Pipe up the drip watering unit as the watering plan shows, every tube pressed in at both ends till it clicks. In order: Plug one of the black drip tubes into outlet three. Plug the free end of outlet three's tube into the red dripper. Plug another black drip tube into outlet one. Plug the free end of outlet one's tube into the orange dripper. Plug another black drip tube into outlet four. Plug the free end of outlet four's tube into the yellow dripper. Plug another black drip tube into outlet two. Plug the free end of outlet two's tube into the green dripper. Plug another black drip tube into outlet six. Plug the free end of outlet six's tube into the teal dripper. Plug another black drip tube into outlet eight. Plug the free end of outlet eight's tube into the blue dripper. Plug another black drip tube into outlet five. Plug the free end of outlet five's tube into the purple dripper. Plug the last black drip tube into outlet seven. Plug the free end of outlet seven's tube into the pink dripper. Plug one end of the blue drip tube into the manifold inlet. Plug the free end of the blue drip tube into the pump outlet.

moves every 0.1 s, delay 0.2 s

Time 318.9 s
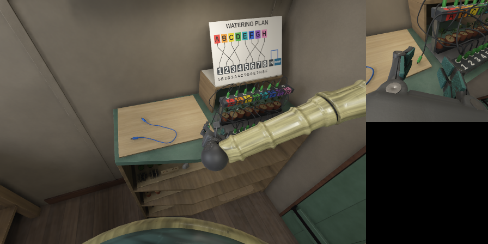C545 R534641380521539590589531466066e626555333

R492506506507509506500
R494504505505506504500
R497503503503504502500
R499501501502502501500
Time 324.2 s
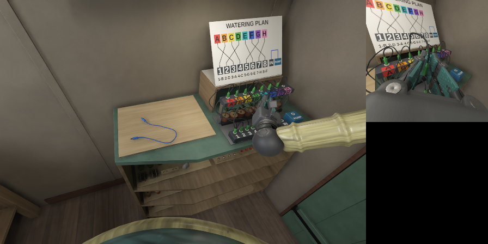C545 R592605388532508594592520467010e659531289

R550492522500498496500e518503464
R550492522501499496500e517504468
R549492522501499496500e515505472
R549492524500498495500e512505476
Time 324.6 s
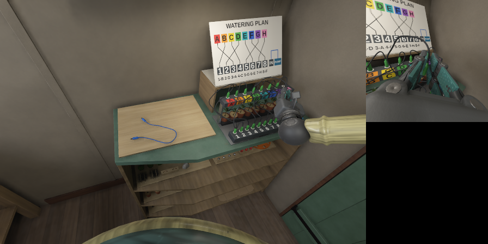C545 R612602396531506595594516469010e668532274

R547493526500498495500e508504483
R541493533501498496500e502502497
R531495541501498496500e495500513
R515497549500498495500e487497530
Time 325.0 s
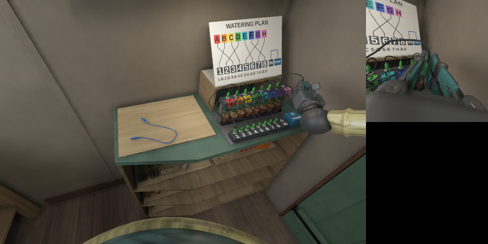C545 R632599408528503596595509472010e671534267

R501499552500498495500e481496541
R493502551501498496500e478498545
R490506545501498497500
R492514534500499497500
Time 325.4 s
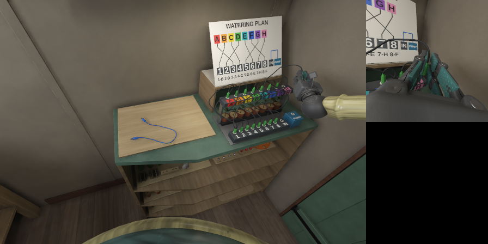C545 R636599430525500597597503475010e664533282

R495519524500499498500
R497517513
R497512506
R498505502
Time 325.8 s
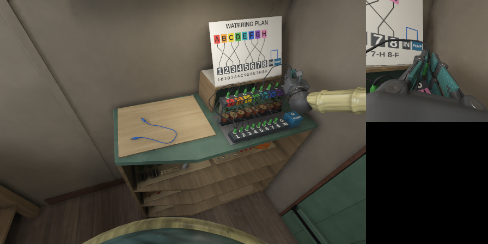C545 R635606441524500597597500476010e659538294

R498501501
hold
hold
hold
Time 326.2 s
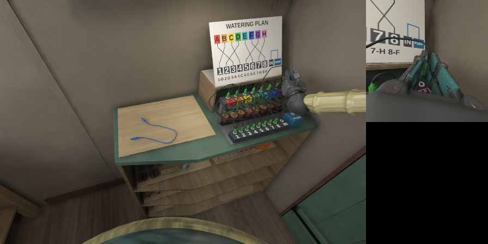C545 R635607442524499597597500476010e659539295

R500504500
R501507499
R501509499500499500500
R501508499
R500507499
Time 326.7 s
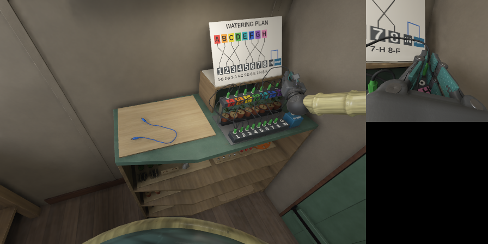C545 R635609441524500597597500476010e659540295

R499506500
R499505500
R499505500
hold
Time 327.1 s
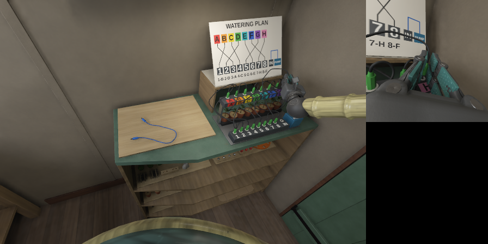C545 R635613441523500597597500477010e660542296

R498503499499500500500
hold
hold
R499503499
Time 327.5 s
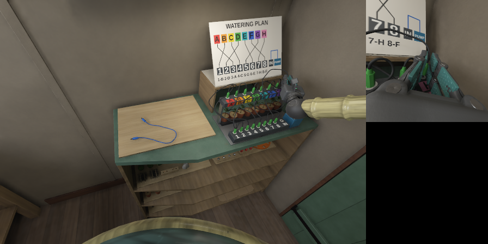C545 R635613441523499597597500477010e659543296

R499505499
hold
hold
hold
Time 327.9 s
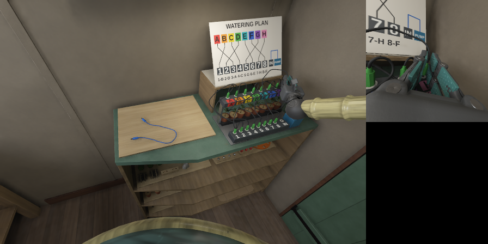C545 R635614442523499597597500477010e659543297

R498506499
R498508499
R498510499
R499510500
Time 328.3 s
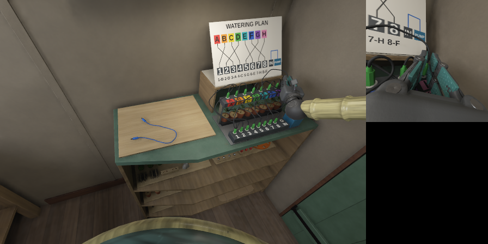C545 R635615442523498597597500477010e659544297

R499510500
hold
hold
R499503499e498497501
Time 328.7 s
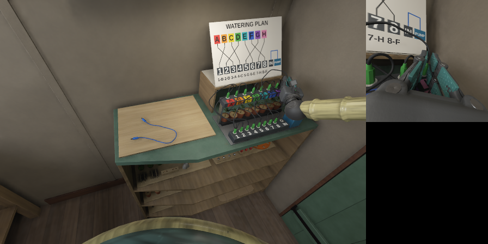C545 R636615442523499597597500477010e659544298

R499499499
R498498499
hold
hold
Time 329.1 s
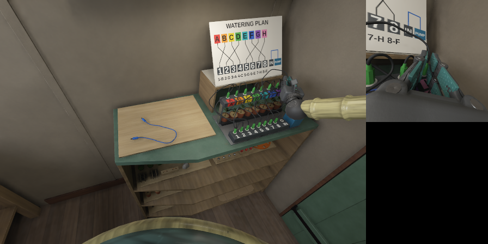C545 R635615441523500597597500477010e659542297

R498499499500499499511
hold
R499500499501500500500
hold
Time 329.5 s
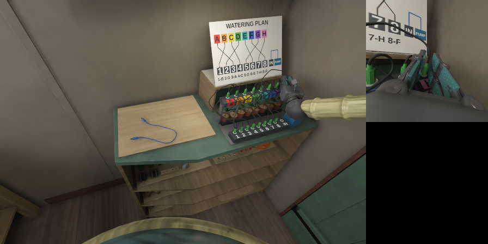C545 R635615441523500597597499477022e659542297

R500500500500500500500
hold
R499500500
hold
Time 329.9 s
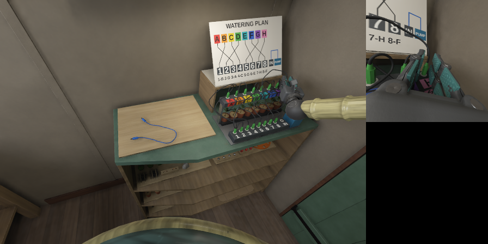C545 R635615441523500597597500477022e659542297

hold
hold
hold
hold
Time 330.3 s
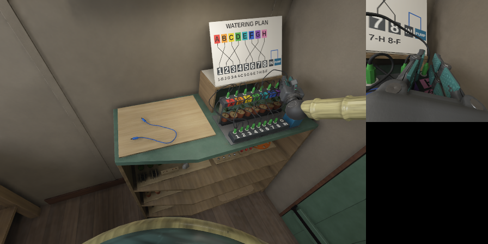C545 R635615441523500597597500477022e659542297

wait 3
R496499485
R492499469
R490498457
R488497451e516496470
